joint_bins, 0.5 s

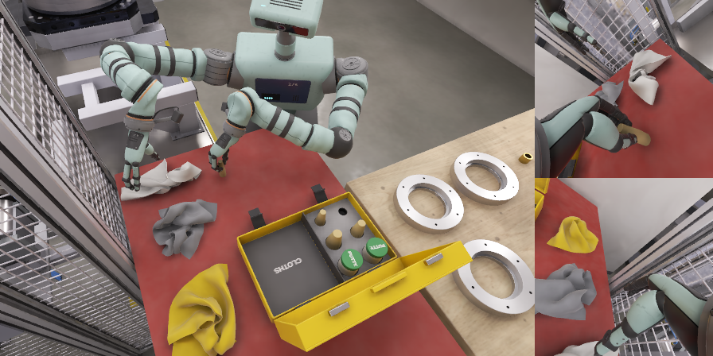R joints 122 90 -82 102 -127 98 -154, 578 -339 162, 0 0 -100, 96 -30 -1, 81, tips 13 -10 103, 18 89 104, 3 90 105. L joints 102 12 -53 95 90 -114 95, 455 -177 54, 0 0 -100, -79 61 0, 10, tips 13 -29 105, 18 -52 105, 3 -50 106. Torso joints 134. Base. Camera 1039 -32 792, -59 0 -81, -5 100 3

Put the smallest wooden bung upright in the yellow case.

128 128 128 128 128 128 128 255 128 128 128 128 128 128 128 128 128 144 131 135 121 146 122 129 0 128 128 128 128 128 128 128 128 128 128 128 128 128
